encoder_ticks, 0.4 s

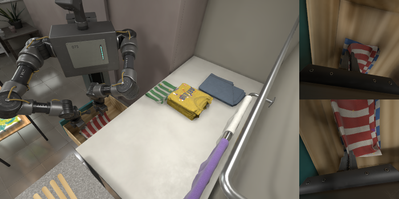R joints 82 21 -124 118 -54 -14 -120, 334 -150 709, -17 9 -98, 85 51 -10, 4. L joints 76 -10 -119 114 -65 -21 153, 252 -14 709, -9 -5 -99, 85 51 -10, 5. Torso joints 689. Base. Camera 1065 51 1649, -65 25 -72, 32 95 4
2976,2291,640,3385,1432,1894,684,4,2909,1935,692,3346,1305,1808,3784,5,689,0,0,2048

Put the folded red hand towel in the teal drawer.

2967,2282,636,3365,1427,1908,682,19,2894,1949,691,3333,1323,1811,3752,20,689,0,0,2048
